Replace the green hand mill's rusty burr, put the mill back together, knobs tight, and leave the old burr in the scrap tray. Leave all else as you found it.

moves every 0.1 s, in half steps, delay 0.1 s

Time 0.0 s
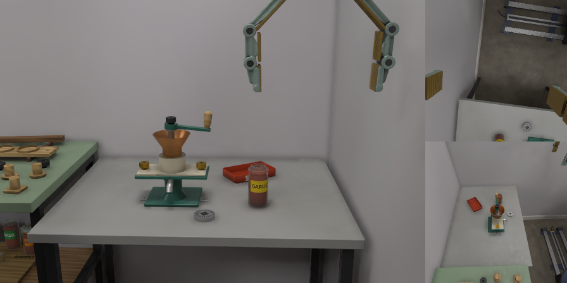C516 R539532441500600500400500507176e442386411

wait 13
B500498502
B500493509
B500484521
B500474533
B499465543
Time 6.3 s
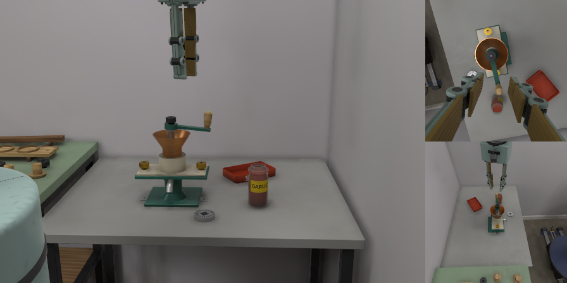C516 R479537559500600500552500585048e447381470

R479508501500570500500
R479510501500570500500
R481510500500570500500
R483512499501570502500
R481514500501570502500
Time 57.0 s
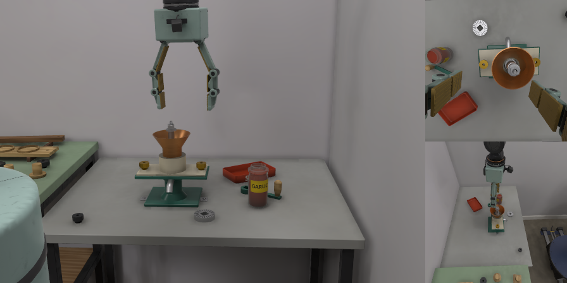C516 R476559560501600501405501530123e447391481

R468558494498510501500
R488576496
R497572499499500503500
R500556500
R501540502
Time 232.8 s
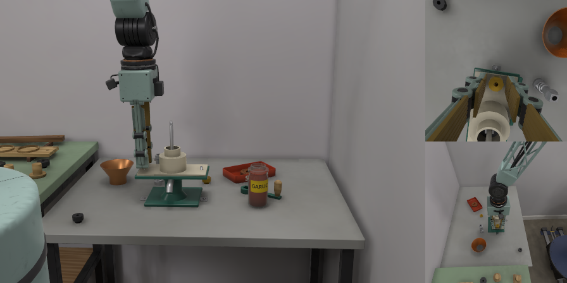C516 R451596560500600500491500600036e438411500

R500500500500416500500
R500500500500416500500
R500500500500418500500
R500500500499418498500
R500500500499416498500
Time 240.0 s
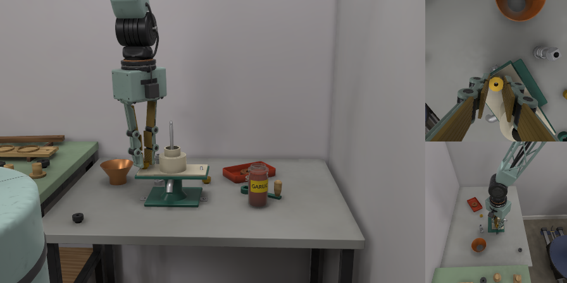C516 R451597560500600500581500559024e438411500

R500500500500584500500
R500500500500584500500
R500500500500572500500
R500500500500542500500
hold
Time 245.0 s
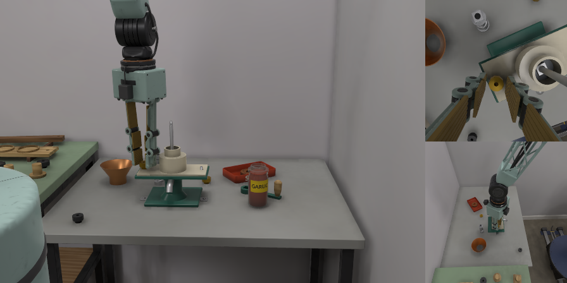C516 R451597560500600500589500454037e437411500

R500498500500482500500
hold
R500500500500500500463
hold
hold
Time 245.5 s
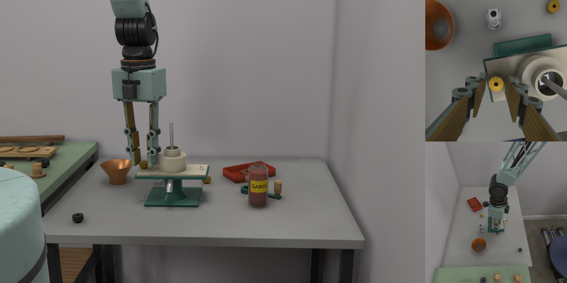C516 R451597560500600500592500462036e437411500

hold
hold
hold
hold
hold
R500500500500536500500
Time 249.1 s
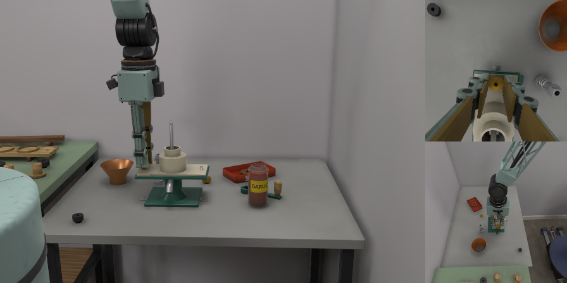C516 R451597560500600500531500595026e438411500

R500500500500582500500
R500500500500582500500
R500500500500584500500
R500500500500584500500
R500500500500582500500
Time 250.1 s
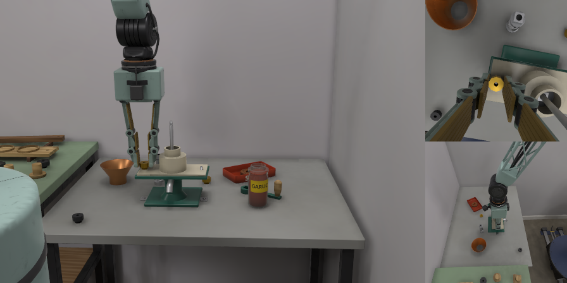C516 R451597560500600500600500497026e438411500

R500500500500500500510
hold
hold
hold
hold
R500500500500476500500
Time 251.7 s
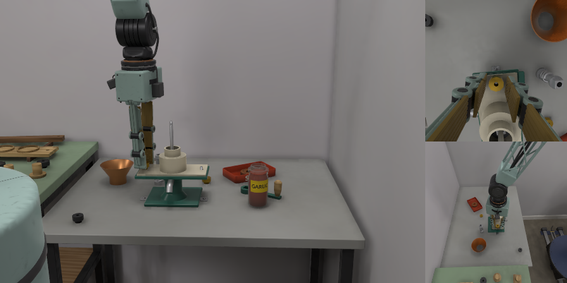C516 R451597560500600500508500600036e438411500

R500500500500418500500
R500500500500418500500
R500500500500418500500
R500500500500418500500
R500500500500418500500
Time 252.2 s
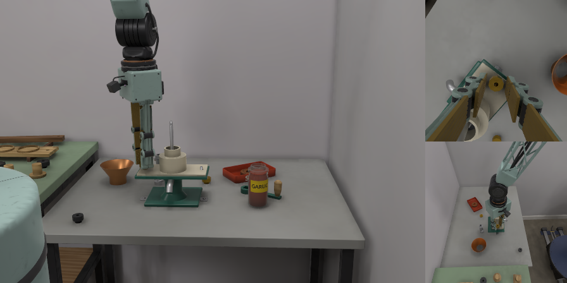C516 R451597560500600500442500581036e438411500

R500500500500418500500
R500500500500418500500
R500500500500418500500
R500500500500418500500
R500500500500420500500
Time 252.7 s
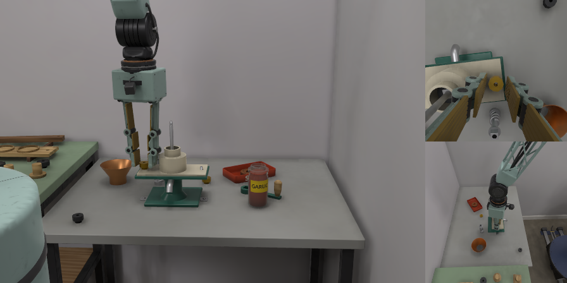C516 R451597560500600500402500517036e438411500

R500500500500444500500
R500500500500476500500
hold
R500500500500500500464
hold
hold
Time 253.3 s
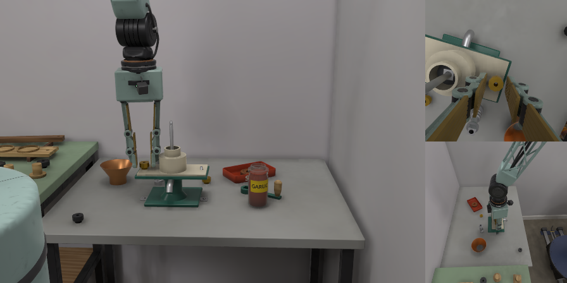C516 R451597560500600500400500491036e438411500

hold
hold
hold
hold
hold
R500500500500534500500
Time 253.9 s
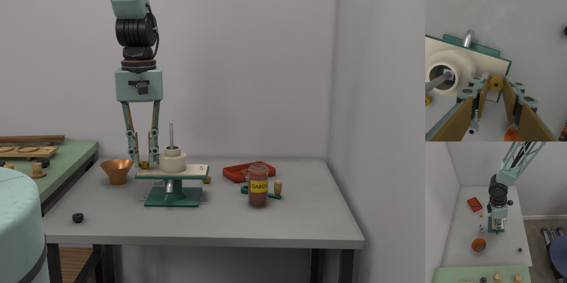C516 R451597560500600500400500492026e438411500

R500500500500566500500
R500500500500578500500
R500500500500578500500
R500500500500578500500
R500500500500578500500
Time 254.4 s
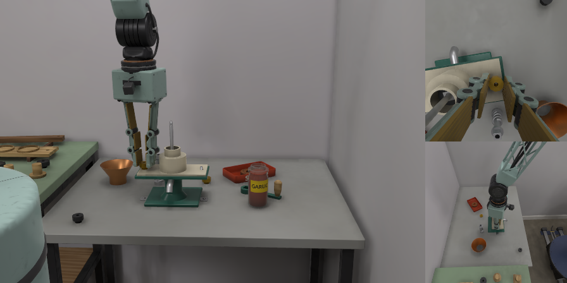C516 R451597560500600500414500550026e438411500

R500500500500578500500
R500500500500578500500
R500500500500578500500
R500500500500578500500
R500500500500578500500
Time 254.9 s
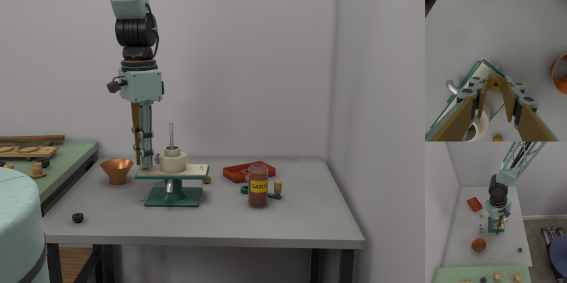C516 R451597560500600500470500595026e438411500

R500500500500578500500
R500500500500578500500
R500500500500578500500
R500500500500578500500
R500500500500572500500
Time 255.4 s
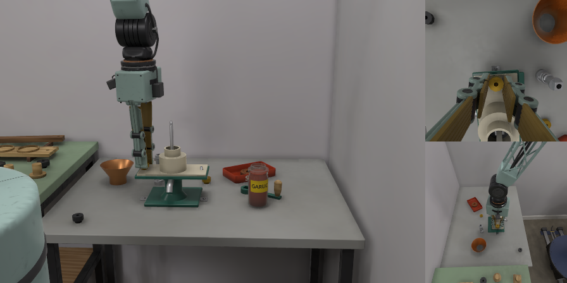C516 R451597560500600500541500591026e438411500

R500500500500546500500
R500500500500520500500
hold
hold
R500500500500532500500
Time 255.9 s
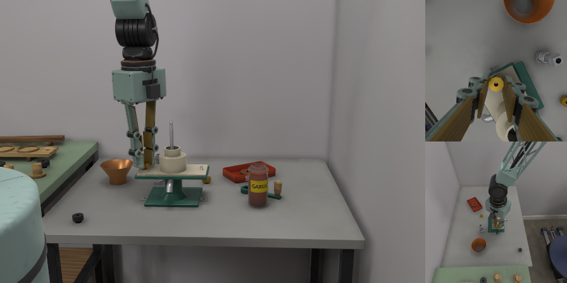C516 R451597560500600500564500577026e438411500

R500500500500558500500
R500500500500544500500
R500500500500516500500
hold
hold
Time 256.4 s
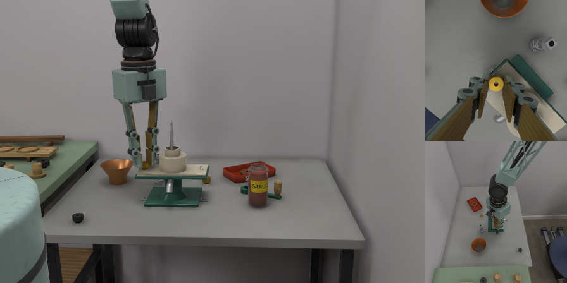C516 R451597560500600500583500556025e437411500

R500500500500530500500
R500500500500562500500
R500500500500574500500
R500500500502572499500
R500500500502546499500
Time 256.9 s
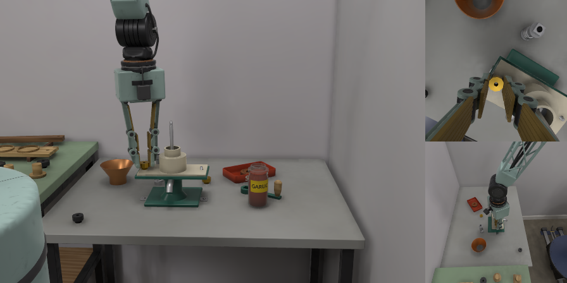C516 R451597560500600500598500518026e437411500

R500500500500518500500
hold
hold
R500500500501502502513
hold
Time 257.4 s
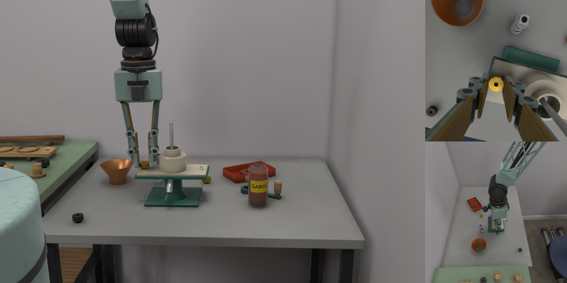C516 R451597560500600500600500505026e438411500

hold
R500500500500502500500
R500494500
R500482500
R500468504500496500500
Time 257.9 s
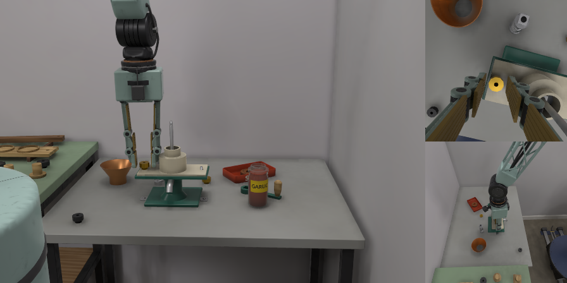C516 R451595560500600500600500504039e438410499

R502458511500490500500
R504464517500480500500
R507476522500472500500
R506490525500466500500
R506494525500464500500
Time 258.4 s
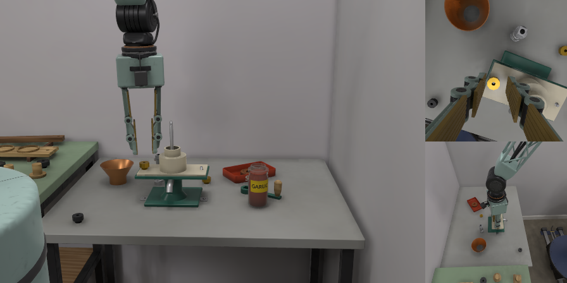C516 R452588564500600500598500521039e437407497

R506494525500466500500
R505498523500466500500
R506498525500464500500
R506498525500464500500
R506500525502466499500
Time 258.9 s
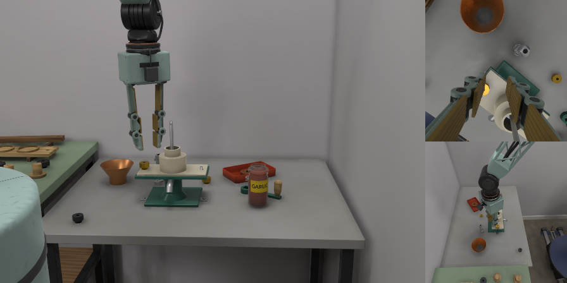C516 R453587571500600499585500552039e438410499

R505502523502466499500
R506500525502464499500
R507498526500464500500
R506500527500466500500
R506502525500466500500
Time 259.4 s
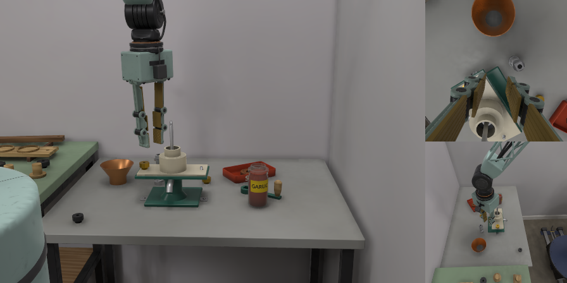C516 R455586577500600499563501577039e438414502

R506504525502464499500
R505504523502464499500
R505502523503466501500
R506504525503466501500
R507508526500466500500
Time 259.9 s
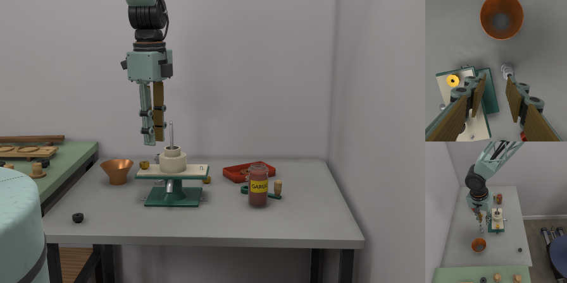C516 R456587584500600500535500594039e439418504

R506514527500466500500
R505518523502472499500
R504520514502482499500
R503520508502492499500
hold
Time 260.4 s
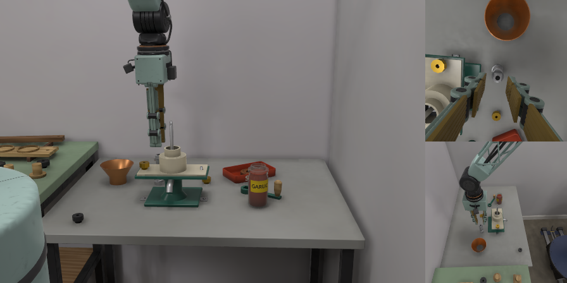C516 R457591589500600499510501599039e439424508

hold
hold
hold
R498508501
R498518501500498500500
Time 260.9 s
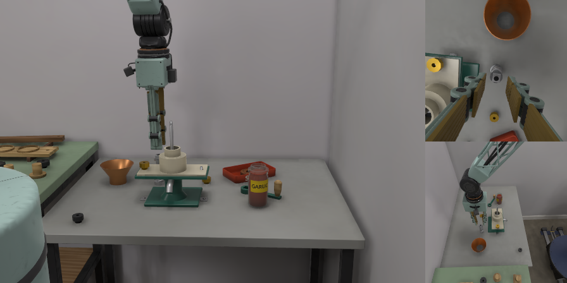C516 R457593590501600500510500599039e439424508

R498534501
R500538500
R500532500
R500520500
R500508500
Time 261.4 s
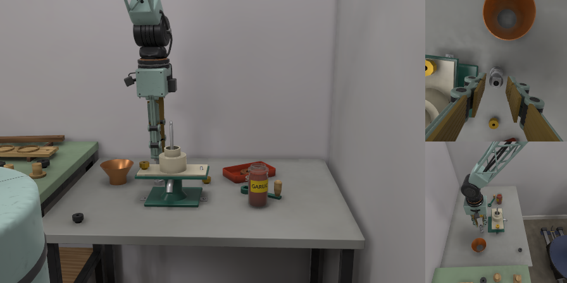C516 R457600590500600499510501600039e440430511

R500504500
hold
R500500500500500500461
hold
hold
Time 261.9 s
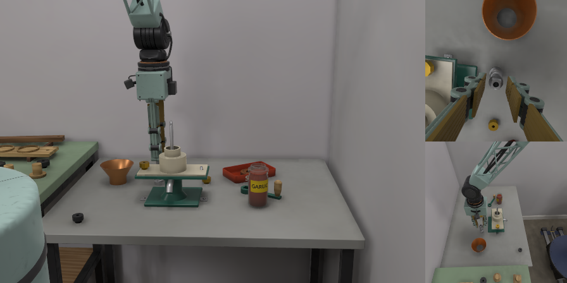C516 R457601590501600500510500600028e440430511

hold
hold
hold
hold
hold
R500486500
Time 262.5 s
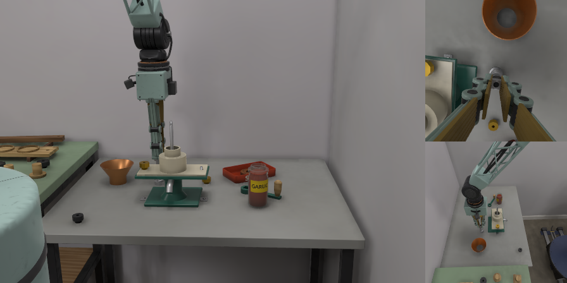C516 R457601590501600500510500600015e440430511

R500470500500498500500
R500446500500490500500
R500430500500480500500
R500430500498472501500
R500438500498468501500
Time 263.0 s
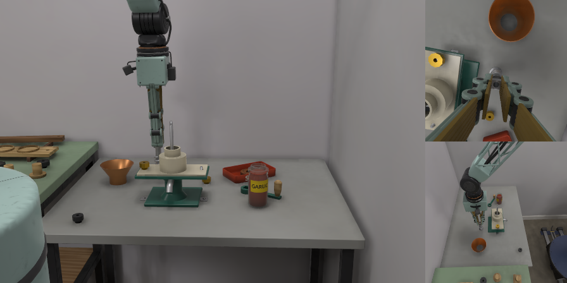C516 R457587590501600501496499600015e439420506

R500448500498466501500
R500448500498464501500
R500450500500464500500
R501450497498464501500
R501448494498464501500
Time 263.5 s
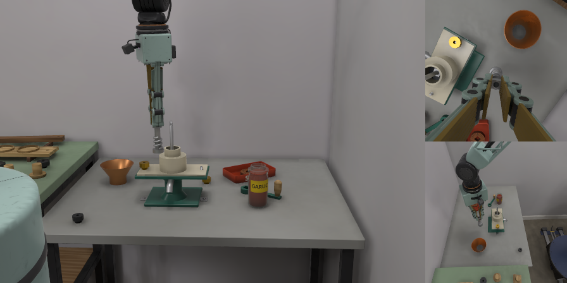C516 R457573589500600500463500593015e438412501

R504450495499464498500
R504450491499464498500
R502450489500464500500
R504452488498466501500
R507452486498466501500
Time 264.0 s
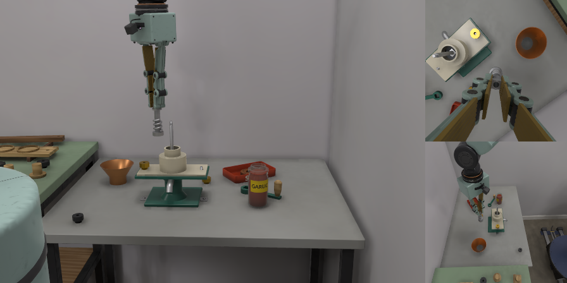C516 R458560587500600501434500575015e437404495

R510454482498464501500
R509454477498464501500
R509458473499464498500
R511460469499464498500
R513464465497464499500
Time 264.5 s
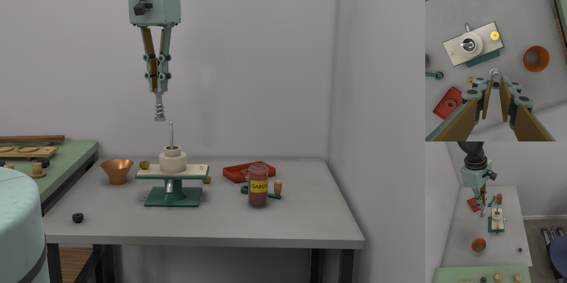C516 R461548581501600501413500549015e438394487

R516470461498466501500
R517476460498466501500
R517478456497464499500
R517480456497464499500
R518482453497466499500
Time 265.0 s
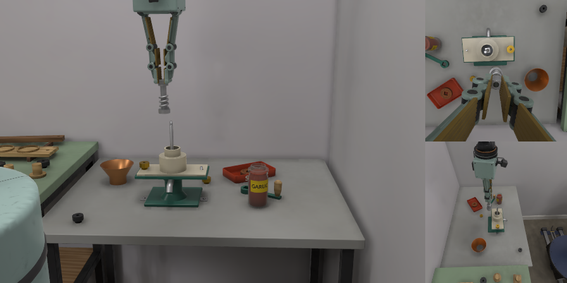C516 R465541570500600501401500517015e440386478

R522486445497470499500
R523496447497476499500
R516508461
R507516481498496501500
R502514496
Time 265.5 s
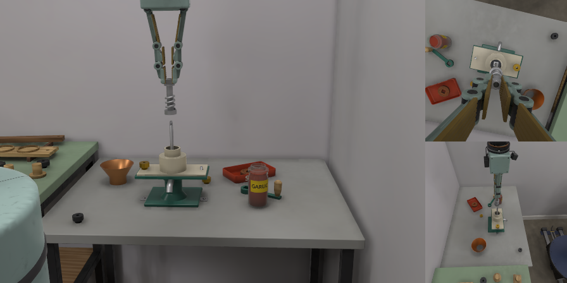C516 R470542559500600501400500499015e442381472

hold
hold
hold
R499506498
R500516500
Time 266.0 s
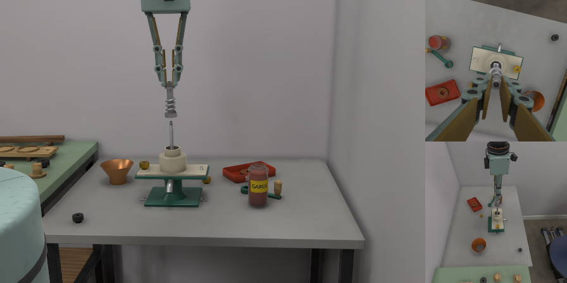C516 R470543559500600500400500499015e443382473

R500522500
R502524499
R502522499
R500520500
R500514500
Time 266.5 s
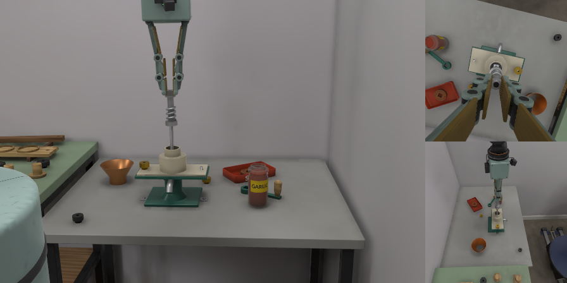C516 R470549558500600500400500499015e444385475

R500510500
hold
hold
R500500500
hold
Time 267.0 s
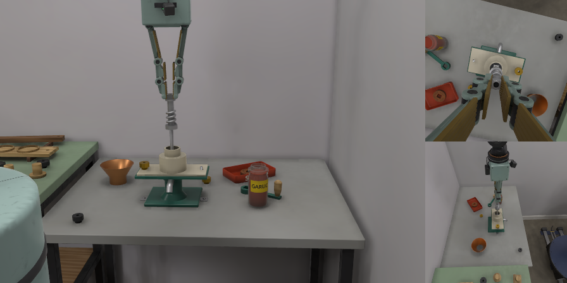C516 R470550559500600500400500499015e444385476

R500502500
R500512500
R500530500
R500554500
R500568500
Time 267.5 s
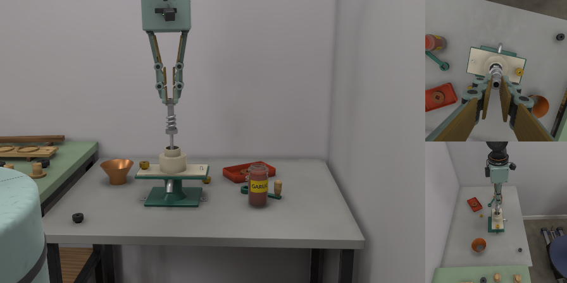C516 R470559559500600500400500499015e445389479

R500564500
R500554500
R500536500
R500526500
R500514500
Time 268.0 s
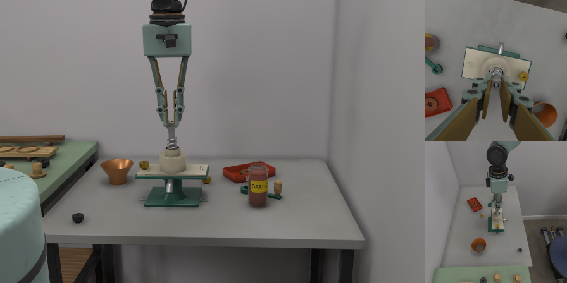C516 R470570559500600500400500499015e447396485

hold
R500500500
hold
hold
R500502500500500500515
hold
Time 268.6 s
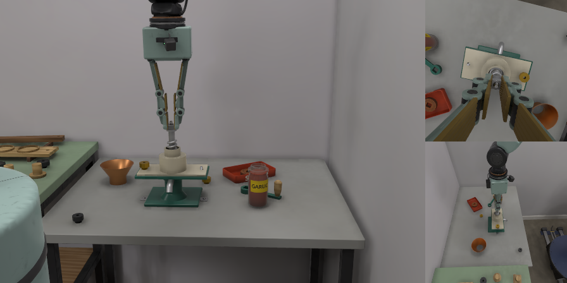C516 R470571559500600500400500499017e447396486

hold
hold
R500496500
R500484500
R500470500500500500509
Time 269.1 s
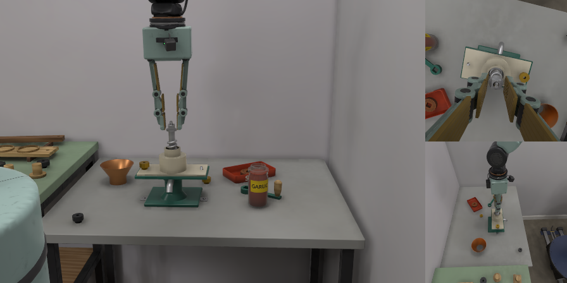C516 R470570559500600500400500499030e447395485

R502448503500498500500
R505436508499496498500
R517454523499490498500
R529486538498482501500
R538522549498472501500
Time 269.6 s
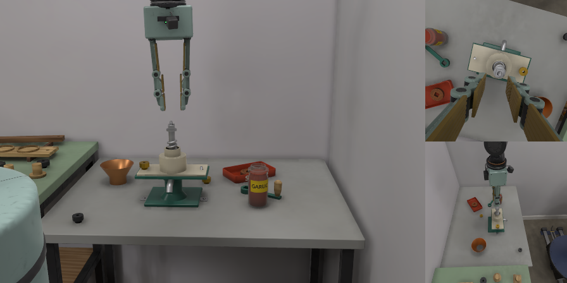C516 R473558563500600500400500492040e446392482

R538540552500466500500
R535550551502462499500
R536556548502462499500
R534556545502462499500
R534560545502462499500
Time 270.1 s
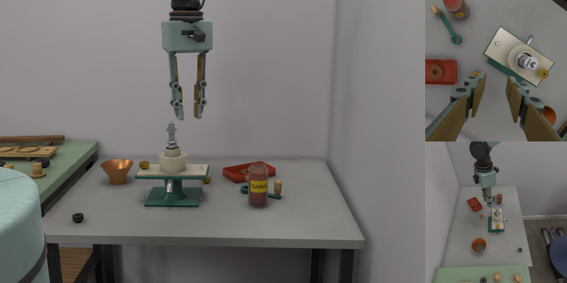C516 R483570577500600498409499459039e453408494

R530564540503462498500
R528568537504462500500
R525570532504462500500
R522574526503462498500
R515576524503462498500
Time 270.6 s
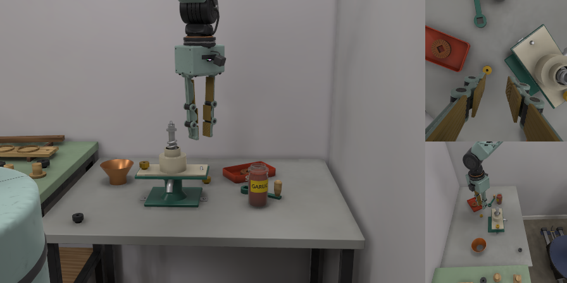C516 R490588586499600498429498430040e459426503

R513578520503462498500
R511582514503466498500
R505582508504472500500
R503568505504482500500
R501544502
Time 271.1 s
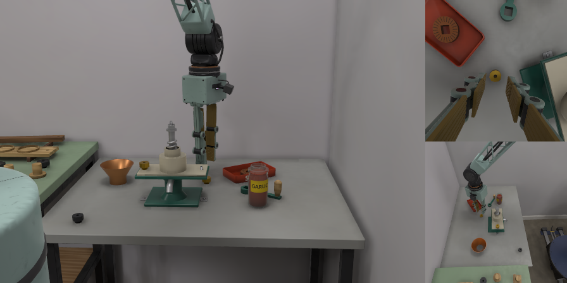C516 R493608589499600499451499413039e463442510

R500520500
hold
hold
hold
R498508501
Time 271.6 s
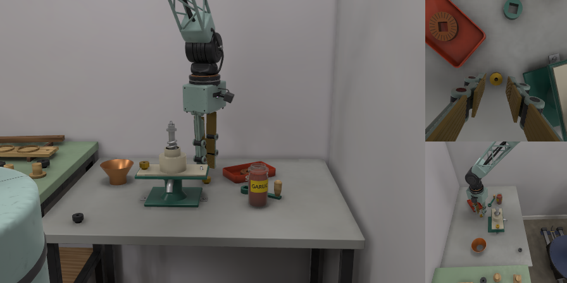C516 R493611589500600500451500413040e463444510

R498518501
R500530500
R500536500
R500532500
R500520500
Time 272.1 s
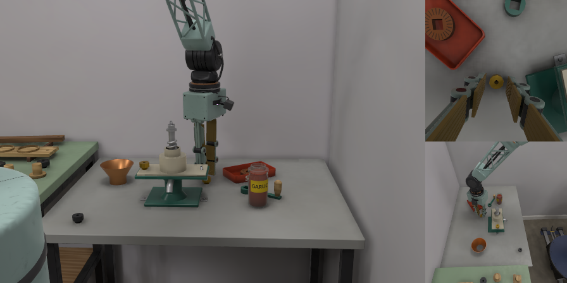C516 R492619590500600500451500413040e463449512

R500506500
hold
R499502498
R499500498500500500460
R500500500
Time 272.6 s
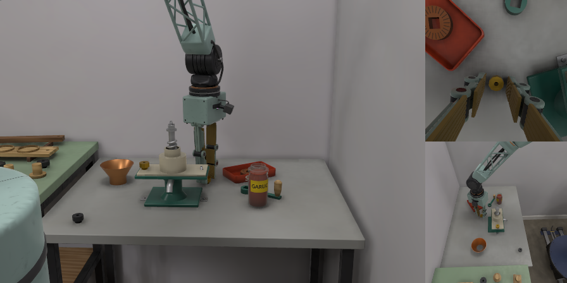C516 R492619589500600500451500413039e463450512

hold
hold
hold
hold
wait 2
R500488500
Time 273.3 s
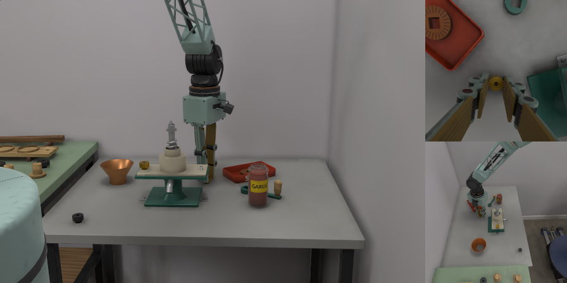C516 R492619590500600500451500413026e463450512

R500472500500498500500
R499452498500488500500
R500444496500476500500
R499450491497468499500
R500462488497464499500
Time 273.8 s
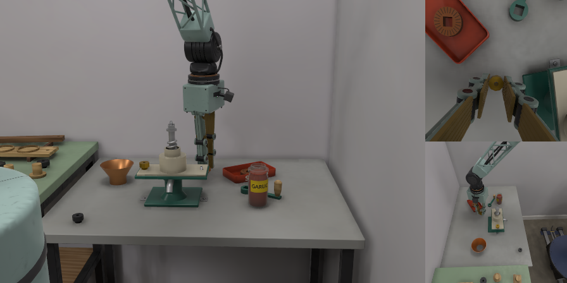C516 R492608589501600501466501406026e462440509

R499470487498464501500
R498468485498464501500
R498468482498464501500
R499472479498464501500
R499472477498464501500
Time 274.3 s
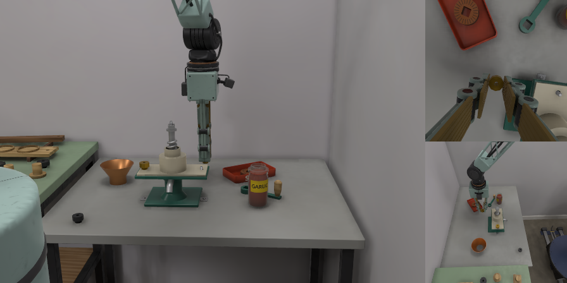C516 R492600584500600501499501400026e462432505

R497474473498464501500
R496476472497464499500
R498478471497464499500
R498482471498464501500
R497484469498464501500
